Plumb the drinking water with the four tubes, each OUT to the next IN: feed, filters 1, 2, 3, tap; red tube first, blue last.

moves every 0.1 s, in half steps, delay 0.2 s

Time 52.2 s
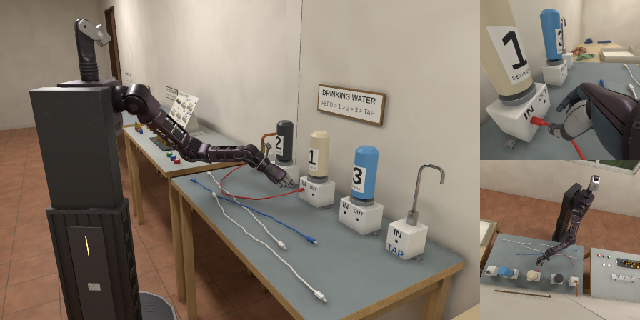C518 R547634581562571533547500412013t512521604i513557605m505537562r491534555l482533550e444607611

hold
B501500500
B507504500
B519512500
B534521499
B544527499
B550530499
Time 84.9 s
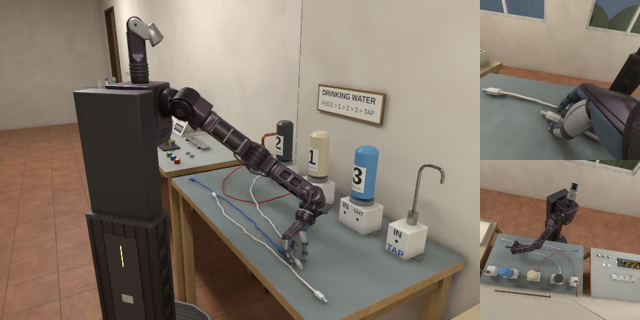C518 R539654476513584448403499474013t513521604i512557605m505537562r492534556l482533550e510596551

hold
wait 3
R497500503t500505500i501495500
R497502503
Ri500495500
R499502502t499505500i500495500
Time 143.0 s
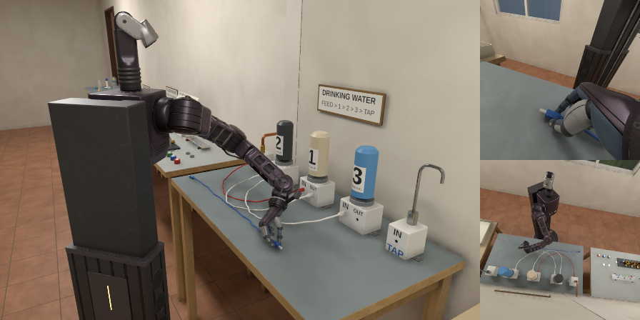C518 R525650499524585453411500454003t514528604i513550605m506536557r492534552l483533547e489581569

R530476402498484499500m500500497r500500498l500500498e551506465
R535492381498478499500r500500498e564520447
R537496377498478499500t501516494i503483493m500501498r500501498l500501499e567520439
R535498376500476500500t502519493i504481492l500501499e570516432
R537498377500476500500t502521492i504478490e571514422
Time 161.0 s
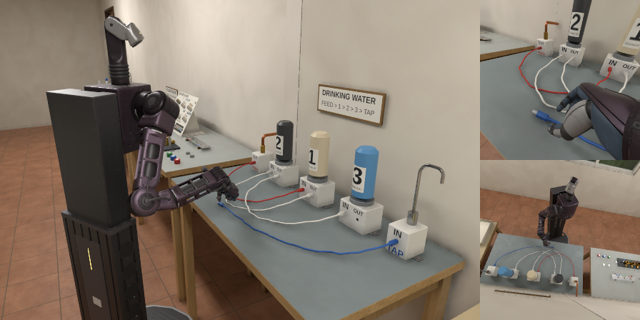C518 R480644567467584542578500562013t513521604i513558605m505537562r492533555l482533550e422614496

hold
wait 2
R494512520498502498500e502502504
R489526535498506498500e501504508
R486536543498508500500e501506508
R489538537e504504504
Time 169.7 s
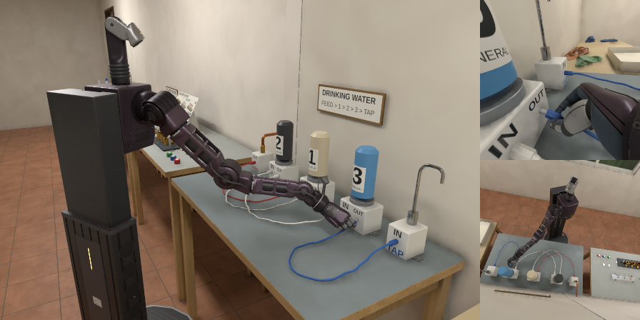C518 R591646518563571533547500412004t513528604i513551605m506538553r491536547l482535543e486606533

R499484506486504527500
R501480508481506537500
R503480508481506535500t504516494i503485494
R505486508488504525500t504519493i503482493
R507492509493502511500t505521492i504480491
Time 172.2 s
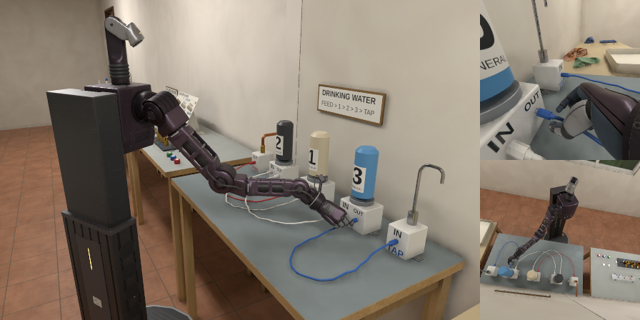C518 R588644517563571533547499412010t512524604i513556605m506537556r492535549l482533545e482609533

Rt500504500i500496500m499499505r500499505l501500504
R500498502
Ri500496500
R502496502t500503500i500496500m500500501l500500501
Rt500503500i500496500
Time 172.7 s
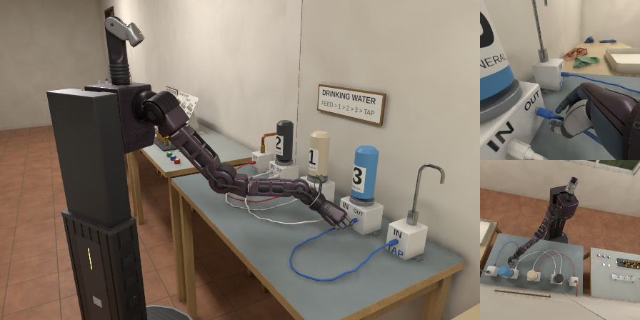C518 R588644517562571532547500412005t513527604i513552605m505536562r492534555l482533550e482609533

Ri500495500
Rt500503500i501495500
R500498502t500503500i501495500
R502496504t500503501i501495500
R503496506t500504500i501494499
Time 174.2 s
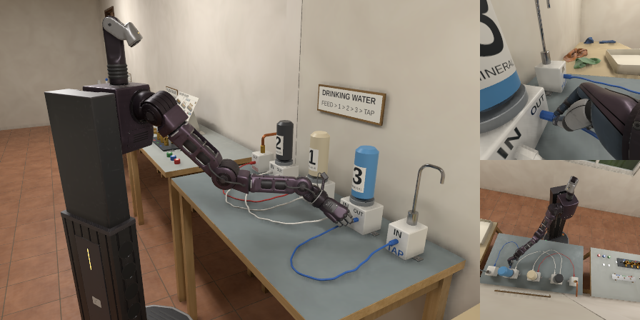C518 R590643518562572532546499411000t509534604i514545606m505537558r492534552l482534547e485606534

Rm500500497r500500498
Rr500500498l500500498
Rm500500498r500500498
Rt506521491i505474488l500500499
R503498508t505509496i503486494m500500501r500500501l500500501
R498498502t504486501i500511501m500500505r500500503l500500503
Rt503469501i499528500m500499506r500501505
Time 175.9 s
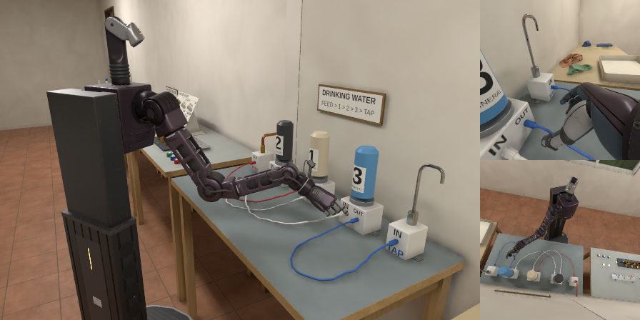C518 R573625509563571532547499412042t513502605i512577605m505537563r492534555l483533550e469617526

R452462478
R473478488
hold
hold
hold
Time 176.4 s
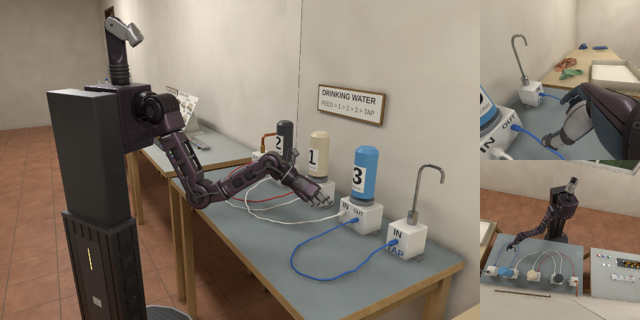C518 R561616503563571533547499412042t512502605i512577605m505537563r492534555l483533550e464619521

hold
hold
hold
hold
hold
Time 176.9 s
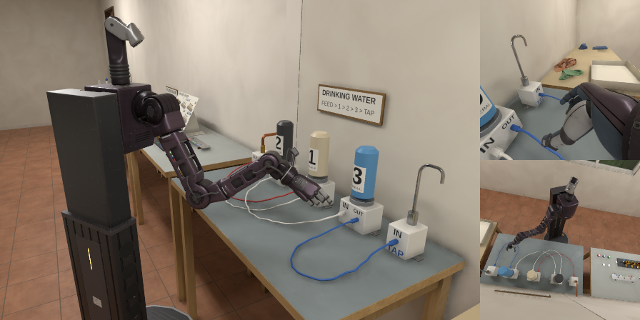C518 R561616503563571533547499412042t512502605i512577605m505537563r492534555l483533550e464619521

hold
hold
hold
hold
hold
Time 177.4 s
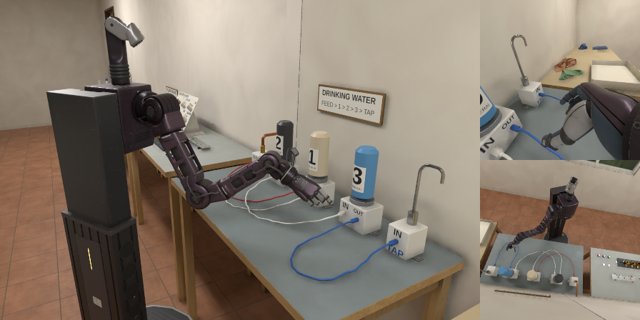C518 R561616503563571533547499412042t512502605i512577605m505537563r492534555l483533550e464619521

done
